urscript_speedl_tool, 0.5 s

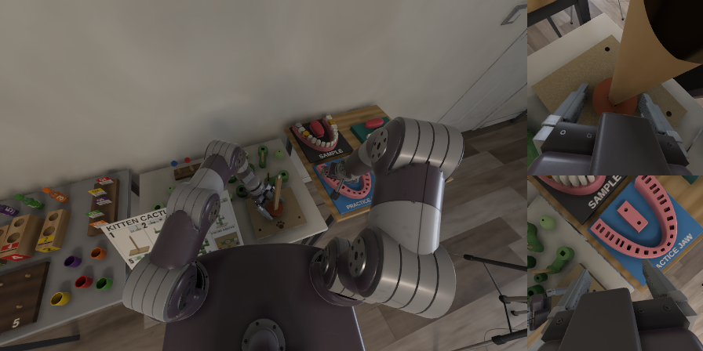R 284 653 421, 12 90 41, 96 0 -28, 94. L 52 840 370, 58 74 -35, -53 1 -85, 94. Base. Head -4 57. Camera 888, 0 84 55, 100 0 0

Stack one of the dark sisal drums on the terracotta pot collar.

speedl(in_tool([0.000, 0.000, 0.000, 0.00, 0.00, 0.00]), a=5) # right
rq_move(0) # right
speedl(in_tool([-0.042, -0.011, -0.145, 0.20, 0.00, -0.22]), a=5) # left
rq_move(43) # left
set_base([0.000, 0.000, 0.000])
set_head([0.00, 0.00])
